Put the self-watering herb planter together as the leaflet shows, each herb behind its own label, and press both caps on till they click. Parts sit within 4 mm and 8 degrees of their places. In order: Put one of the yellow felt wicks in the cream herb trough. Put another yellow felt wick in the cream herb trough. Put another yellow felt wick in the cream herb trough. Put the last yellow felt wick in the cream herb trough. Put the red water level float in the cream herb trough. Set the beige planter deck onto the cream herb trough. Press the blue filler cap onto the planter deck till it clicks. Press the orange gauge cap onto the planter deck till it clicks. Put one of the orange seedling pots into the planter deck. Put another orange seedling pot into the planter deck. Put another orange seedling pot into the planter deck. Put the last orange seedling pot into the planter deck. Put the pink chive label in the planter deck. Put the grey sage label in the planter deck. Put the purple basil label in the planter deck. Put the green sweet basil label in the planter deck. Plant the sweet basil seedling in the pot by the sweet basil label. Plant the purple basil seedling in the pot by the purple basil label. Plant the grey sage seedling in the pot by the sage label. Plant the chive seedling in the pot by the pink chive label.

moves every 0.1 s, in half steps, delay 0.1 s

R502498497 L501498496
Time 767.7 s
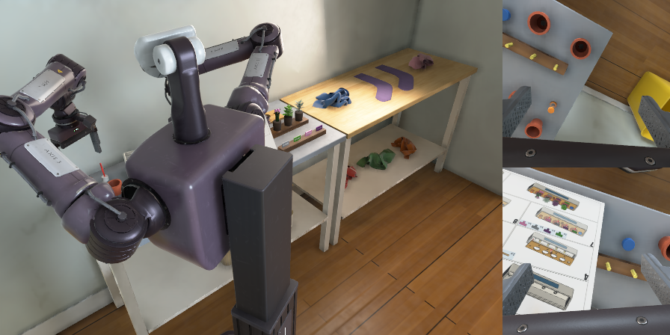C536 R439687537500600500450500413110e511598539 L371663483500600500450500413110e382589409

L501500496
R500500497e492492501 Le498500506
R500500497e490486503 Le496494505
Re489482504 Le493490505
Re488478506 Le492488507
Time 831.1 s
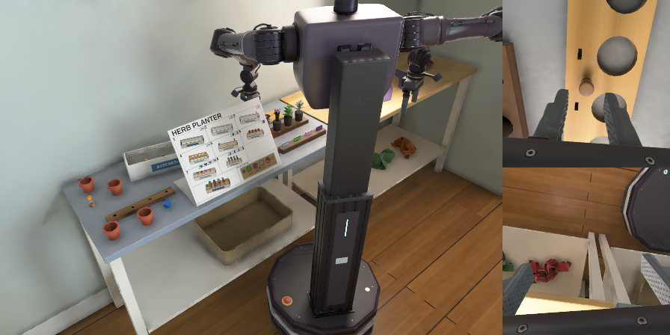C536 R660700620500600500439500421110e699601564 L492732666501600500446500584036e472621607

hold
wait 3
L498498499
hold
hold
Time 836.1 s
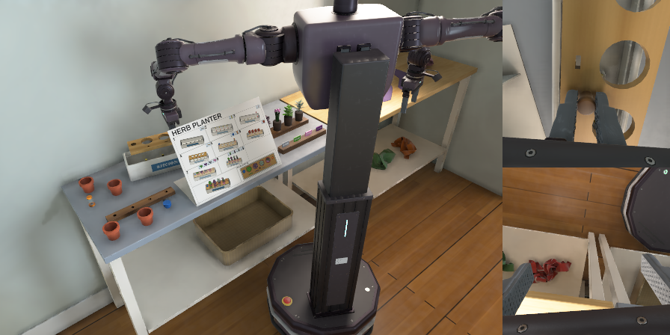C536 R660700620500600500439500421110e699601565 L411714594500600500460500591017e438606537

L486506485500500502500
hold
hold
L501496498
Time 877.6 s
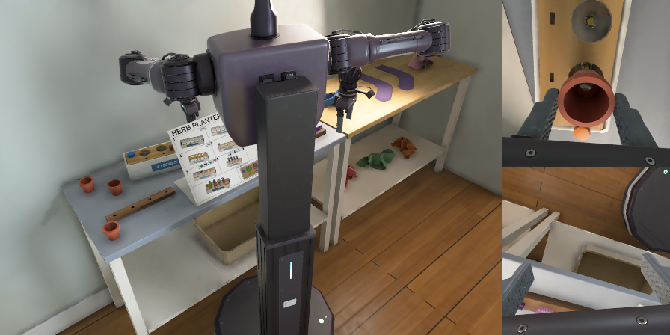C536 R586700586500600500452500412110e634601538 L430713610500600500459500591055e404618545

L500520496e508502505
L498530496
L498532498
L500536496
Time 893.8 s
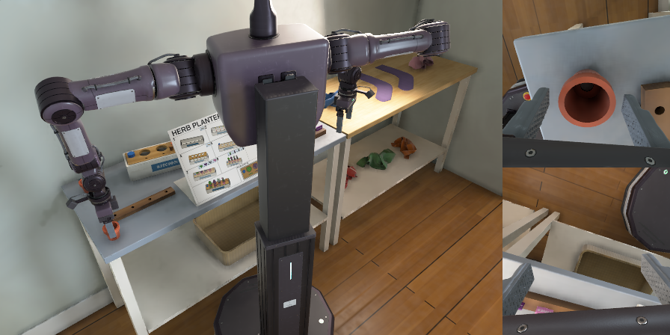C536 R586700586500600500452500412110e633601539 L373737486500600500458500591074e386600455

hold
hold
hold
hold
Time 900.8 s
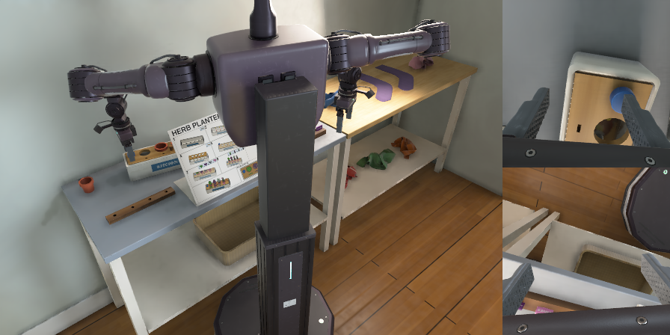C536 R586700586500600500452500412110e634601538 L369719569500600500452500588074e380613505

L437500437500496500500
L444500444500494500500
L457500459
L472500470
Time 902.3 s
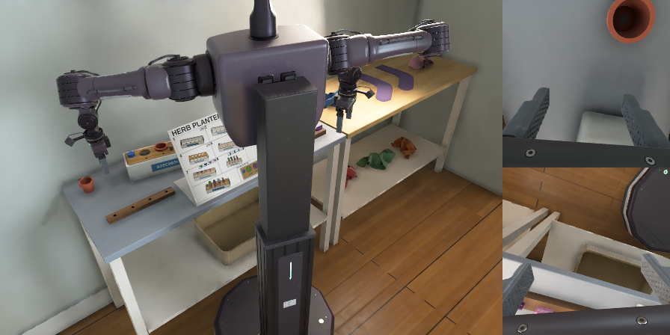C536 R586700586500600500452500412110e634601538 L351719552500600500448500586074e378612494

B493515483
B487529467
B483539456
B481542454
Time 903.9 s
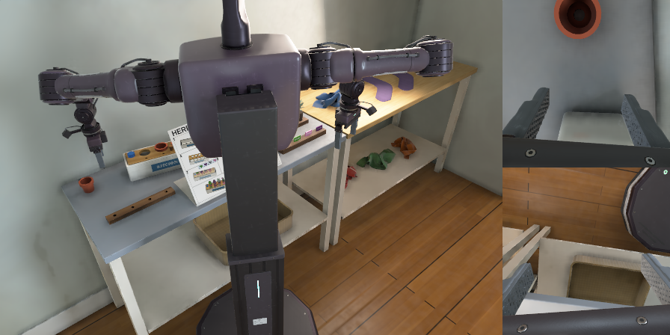C536 R582700557500600500438500421110e621601502 L344719563501600500463500593074e362612502

L489502490
L474508478500498500500
L459516469500496500500
L450522465
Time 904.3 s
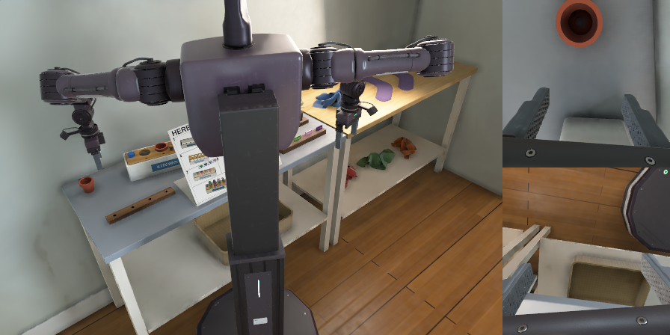C536 R583700557500600500438500421110e621601502 L341721561500600500463501593074e362612501

L448524464500496502500
L452522467500496502500
L465520474
L477516483500498500500
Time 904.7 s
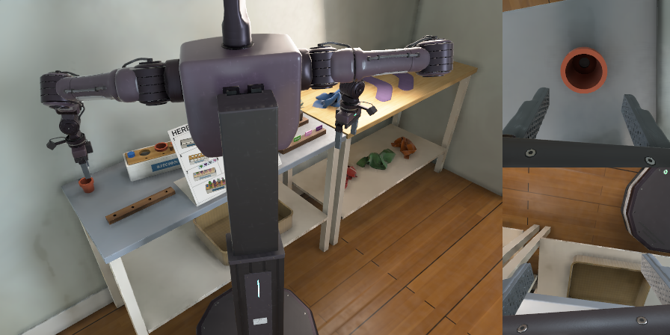C536 R583700557500600500438500421110e621601502 L330726554500600500460500592074e362614501

L489508490
hold
hold
hold
hold
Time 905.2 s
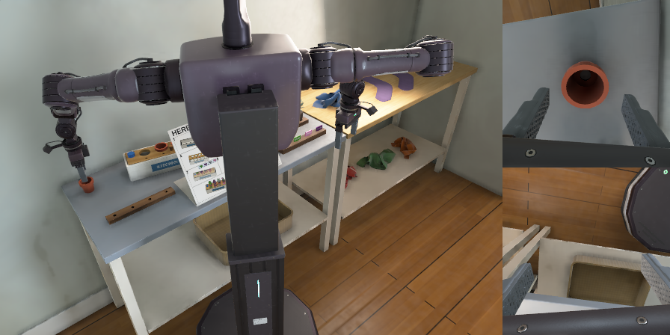C536 R583700557500600500438500421110e621601502 L328728552500600500460500592074e362616502

L501518498
L503536495
L503534495
L501522498
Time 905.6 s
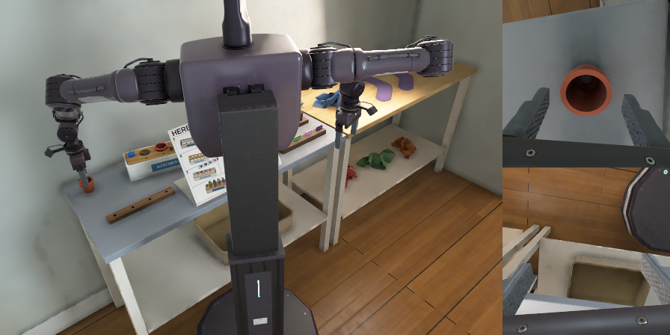C536 R583700557500600500438500421110e621601502 L328733552500600499460501591074e363618503

L502516500502500501500
L501512498
L501504498
hold
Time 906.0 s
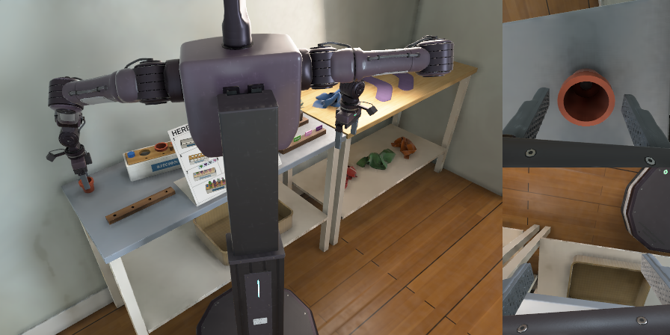C536 R583700557500600500438500421110e621601502 L328737552500600500460500591074e364620505

hold
hold
hold
L501498498500500500474
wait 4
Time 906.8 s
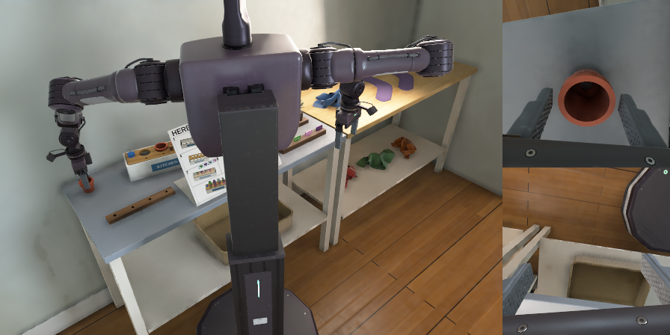C536 R583700557500600500438500421110e621601502 L328737552500600500460500591060e364620505

hold
hold
L502500500500500500493
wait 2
L504478499
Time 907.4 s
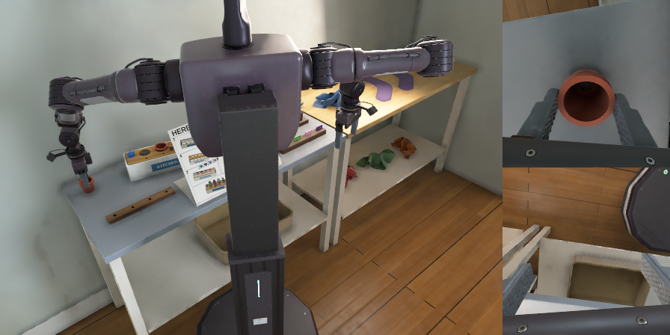C536 R583700557500600500438500421110e621601502 L328737552500600500459500591055e364620505

L509456504
L527444518
L549442531
L566444543
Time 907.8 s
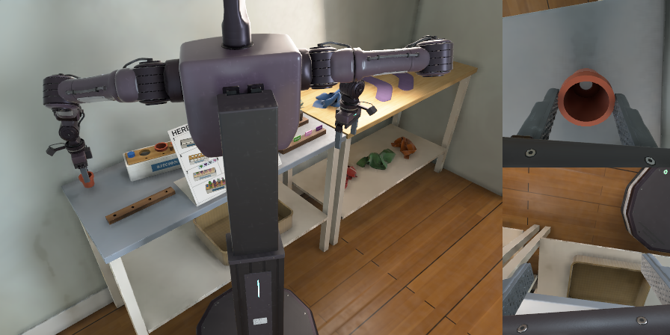C536 R582700557500600500438500421110e621601502 L331729554500600500460499591055e362616501

L576448549
L579450550e501484520
L577452551
L577454551
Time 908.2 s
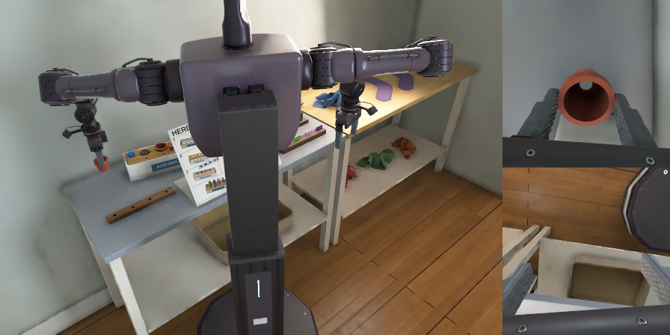C536 R583700557500600500438500421110e621601502 L346718565499600500460499591055e362612501

L581460550
L583472553
L584486555
L582498554
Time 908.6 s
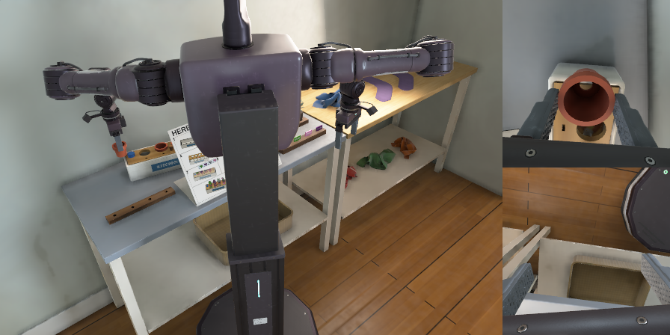C536 R583700557500600500438500421110e621601502 L364709576499600500459499591055e364611508

L574506549
L551516532
L529522517
L514514505
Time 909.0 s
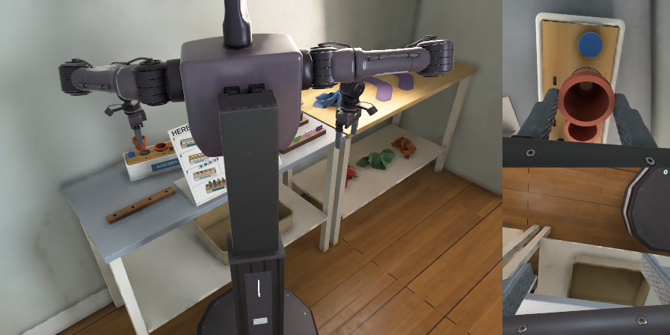C536 R583700558500600500438500421110e621601502 L379711587499600500460500591055e369613519

L504504499
Le504496507
hold
hold
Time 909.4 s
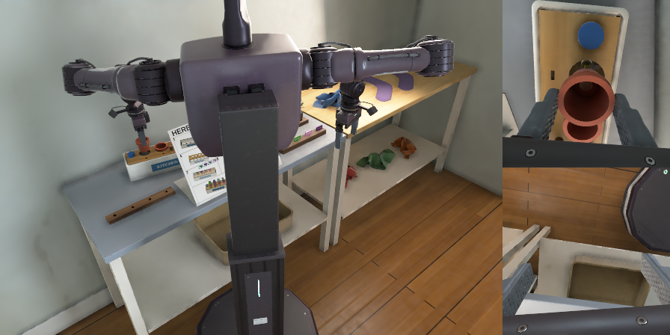C536 R583700557500600500438500421110e621601502 L381713588500600500459500591055e370614521

hold
L500498498
L497498497
L495498497
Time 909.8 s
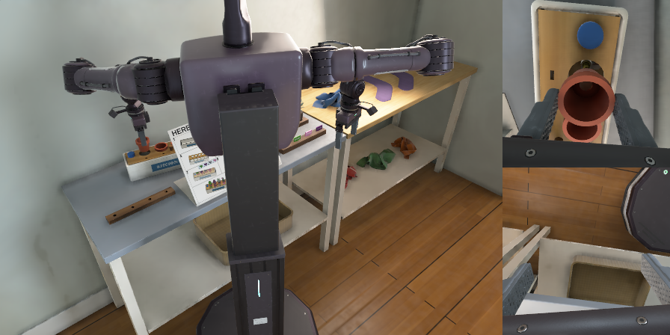C536 R583700558500600500438500421110e621600502 L381713588500600500460500591055e370614521

hold
L500498498
hold
hold
L501508498
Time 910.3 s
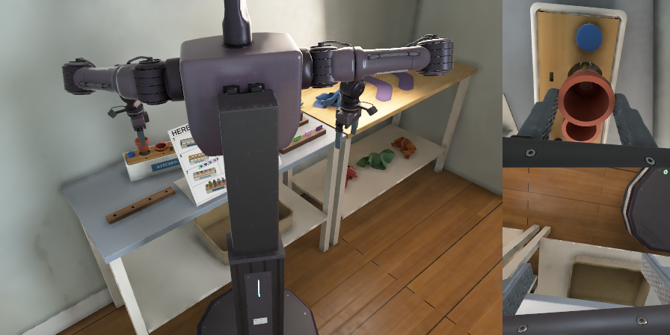C536 R583700557500600500438500421110e621600502 L380713588500600500460500591055e370614521

L501520496
L499530496
L500532498
L500534498
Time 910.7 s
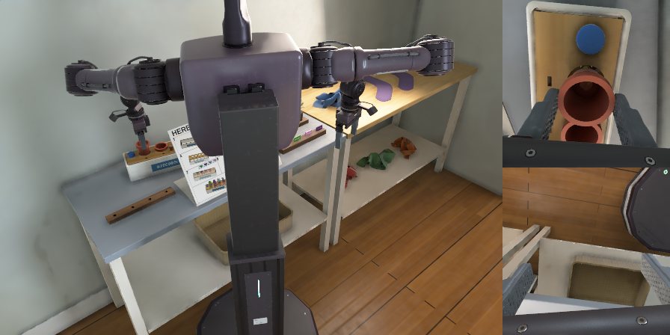C536 R583700557500600500438500421110e621600502 L380718588500600500460500591055e370615522

L500534498
L500526498
L500518498
hold
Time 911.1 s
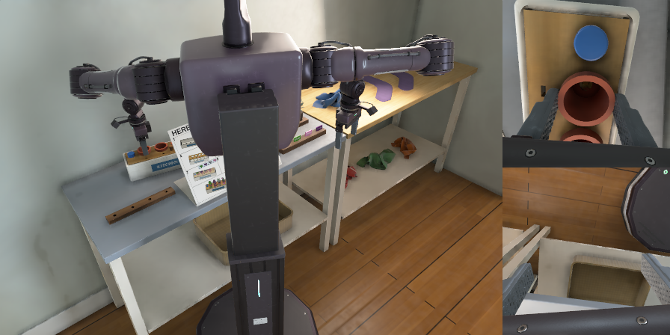C536 R583700558500600500438500421110e621600502 L380725588500600500460500591055e372619523

L501502496
hold
hold
L500498498500500500520
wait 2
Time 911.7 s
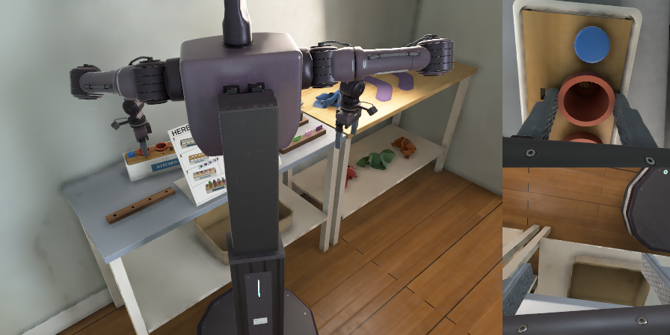C536 R583700557500600500438500421110e621600502 L380726588500600500460500591055e372619524

hold
hold
hold
L500496498
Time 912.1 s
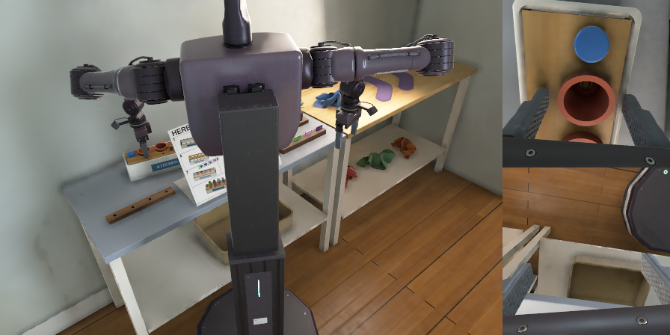C536 R583700557500600500438500421110e621600502 L380726588500600500460500591075e372619524

L500482498
L500470498
L500478498
hold
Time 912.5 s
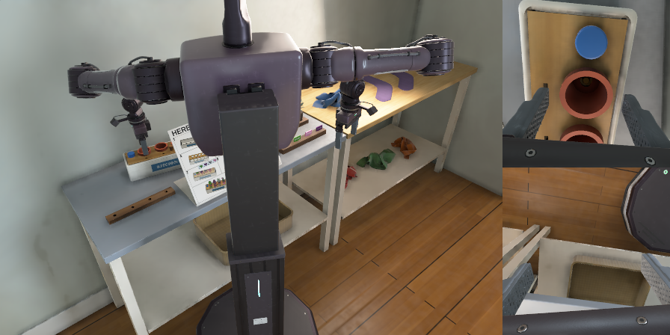C536 R583700557500600500438500421110e621600502 L380722588500600500459500591075e372618523

hold
hold
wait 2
L501498496
hold
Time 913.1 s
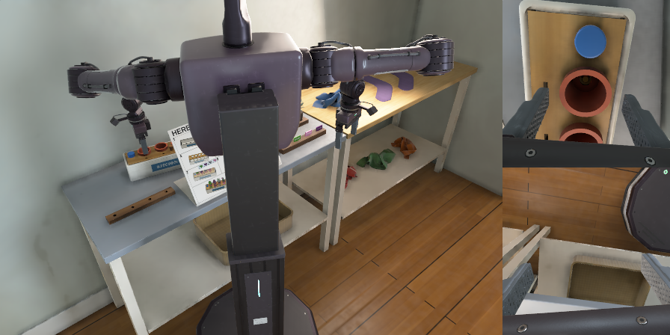C536 R583700558500600500438500421110e621600502 L380722588500600500460500591075e371618523

hold
L500500498
hold
R501500498 L501496498
R516506496500496500500 L504482493
R532514496500492500500 L506466484
R550522496500484500500 L515456467
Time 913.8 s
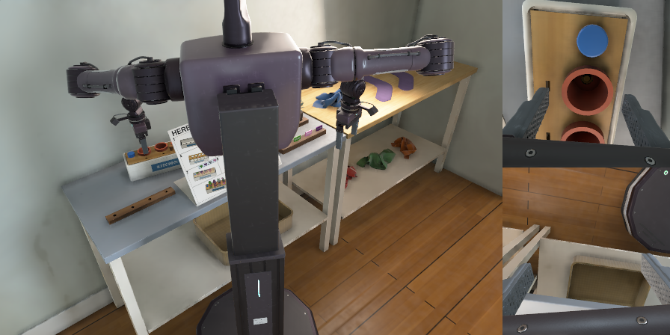C536 R584701557500600500439500421110e621600502 L381720587500600500460500592075e371617522

R566528494500478500500 L524456455
R579534495502476500500e500498482 L524466457
R583536496502474500500 L518478467500500498500e489486482
R583536496500472500500 L508488484
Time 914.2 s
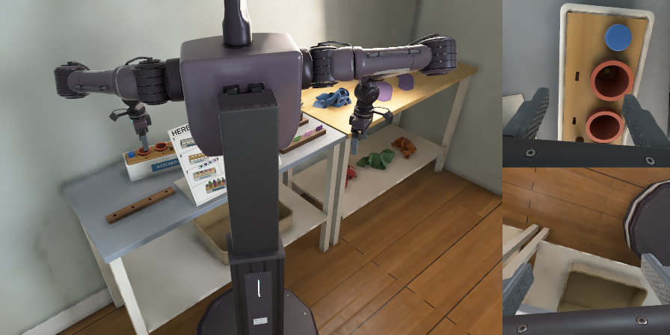C536 R598707557500600500452500412110e621599498 L385712580499600501460499591075e366614514

R582536498500472500500
R575534496500474500500 L500502498
R567528496502478500500
R552522495502484500500
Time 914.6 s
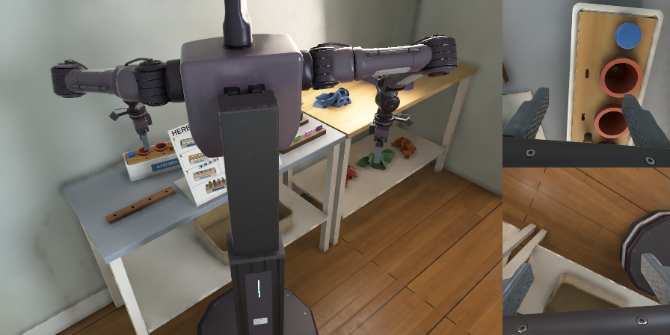C536 R616715556500600499471499404110e621599499 L386710578500600500460500591075e365612513

R536514495500490500500
R516506498
hold
R498498499
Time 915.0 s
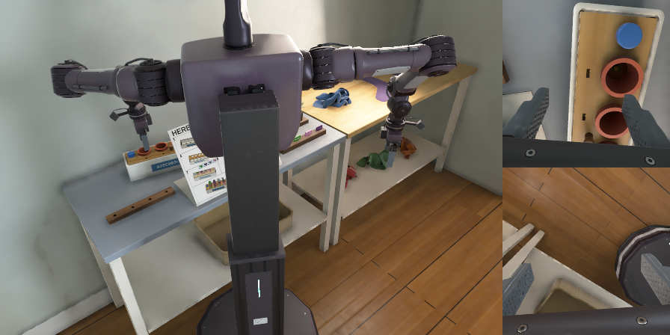C536 R625719556499600500479499402110e621599501 L386710578500600500460500591075e365612513

hold
B500500501
B500500507
R500498498 B500499517
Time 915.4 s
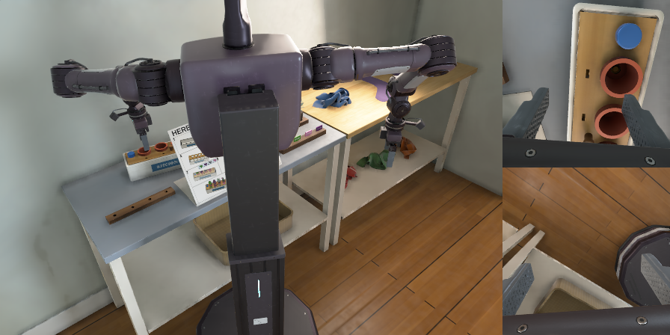C536 R624719556500600500479500402110e621599501 L386710578500600500460500591075e365612513

B500498529
B501497541
B501496551
B501496560
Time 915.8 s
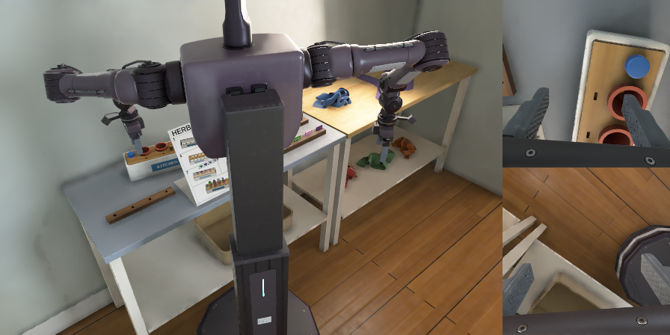C536 R618719567500600500488500401110e619599512 L379710568500600500452500588075e363612502

B501496567
B501495571
B501495574
B502495576
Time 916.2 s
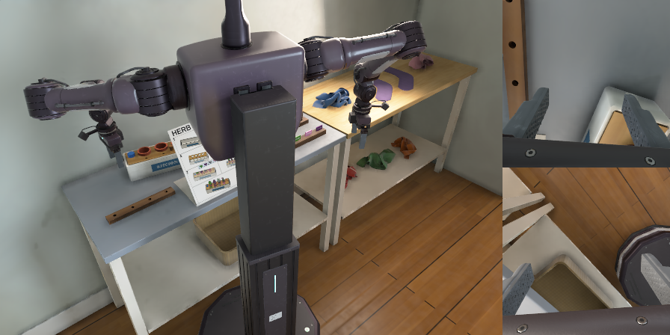C536 R599719591500600500507500400110e612599537 L364710545500600500436500576075e363612477

B502495575
B501495571
B501495565
B501496558
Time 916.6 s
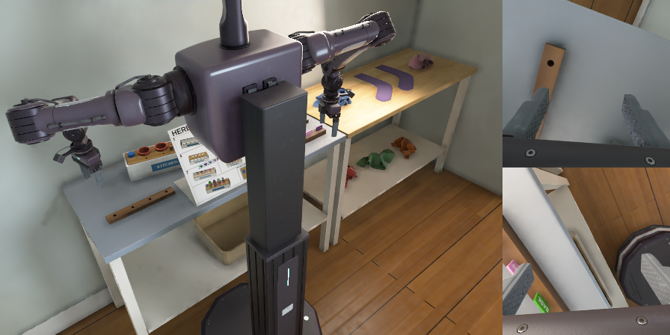C536 R572719613500600499530499405110e597599563 L354710515500600500420500560075e368612448

B501497550
B500497540
B500498529
B500499516
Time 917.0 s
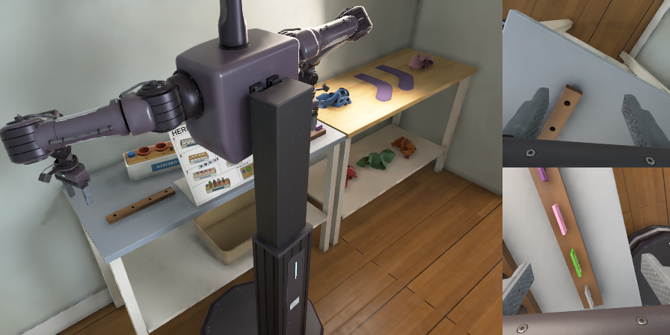C536 R551719624500600499545499410110e583599579 L351710493500600500411500547075e375612429

R501498498502500501500
hold
hold
hold
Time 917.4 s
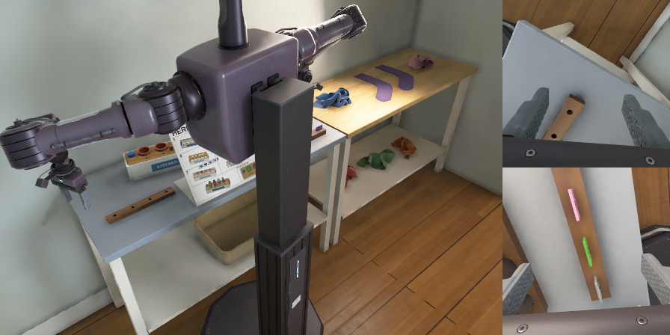C536 R547719626500600500547500412110e581599581 L351710489500600500410500544075e377612426

R514508507500494500460
R529518518500488500460
R542530527500484500460
R549536533500482500460
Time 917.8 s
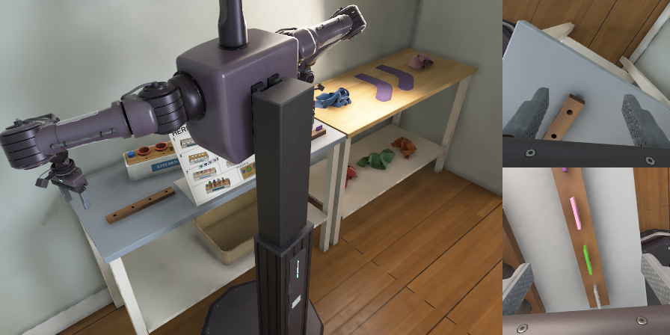C536 R550721628500600500551500414105e580600582 L351710489500600500410500544075e377612426

R540532528500484500460
R527524518502490501460
R514514507503496499460
R504502500501498498465
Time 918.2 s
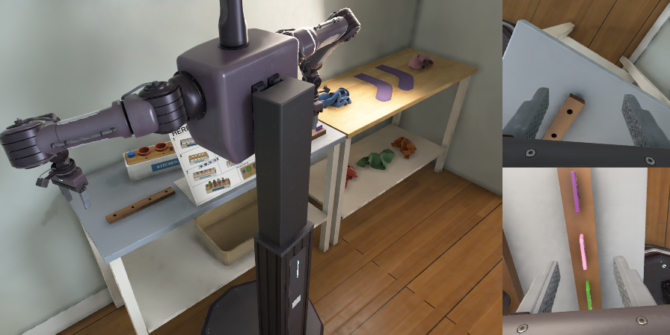C536 R559729634500600500560500420047e576603586 L351710489500600500410500544075e377612426

hold
hold
hold
hold
R496516500
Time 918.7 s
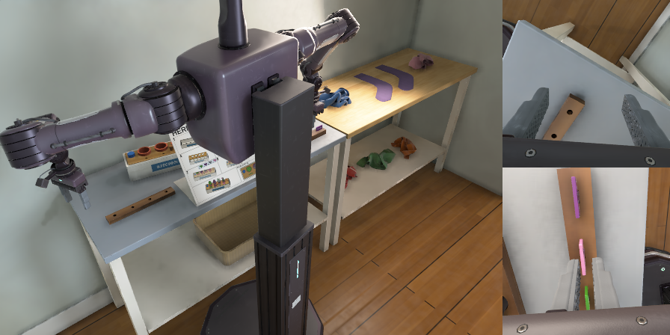C536 R559729634500600500561500421012e576603587 L351710489500600500410500544075e377612426

R491534500
R494540499
R499536497
R499526497502500501500
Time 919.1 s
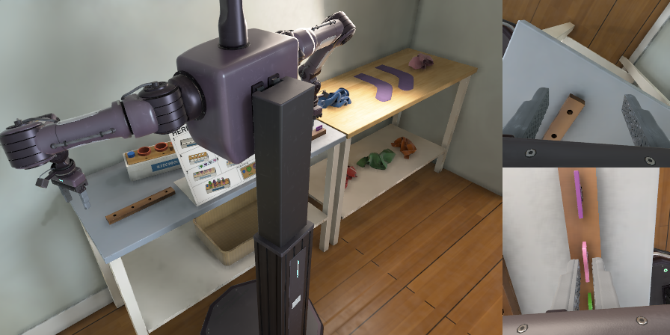C536 R558735635500600500561499421012e573607589 L351710489500600500410500544075e377612426

R502514496
hold
R501500498
hold
